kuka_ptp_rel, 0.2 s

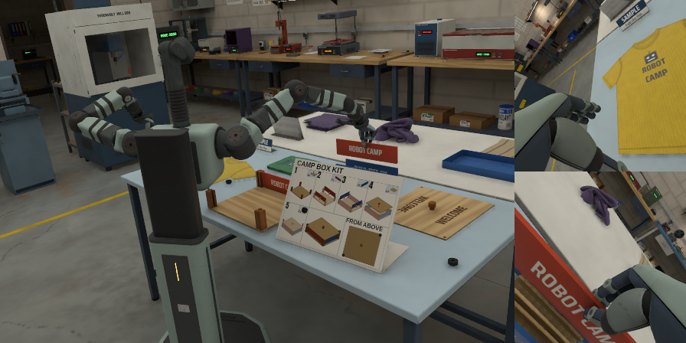R joints 131 32 -45 65 -29 -18 2, 525 -626 979, 1 0 -100, 88 -47 1, 0, tips 13 31 104, 19 44 106, 5 44 105, -8 36 47. L joints 166 76 44 123 81 -2 -44, 423 365 1061, -1 0 -100, -100 -5 1, 81, tips 13 10 103, 18 -89 104, 3 -89 105, -11 -90 102. Torso joints 706. Base. Camera -1458 -788 1613, 89 30 -34, 29 -95 -10

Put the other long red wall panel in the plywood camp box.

R: PTP_REL {A1 0.54, A2 -0.83, A3 -0.30, A4 1.54, A5 0.13, A6 0.68, A7 -0.09}
L: PTP_REL {A1 0.02, A2 0.06, A3 0.00, A4 0.00, A5 0.03, A6 0.01, A7 -0.04}
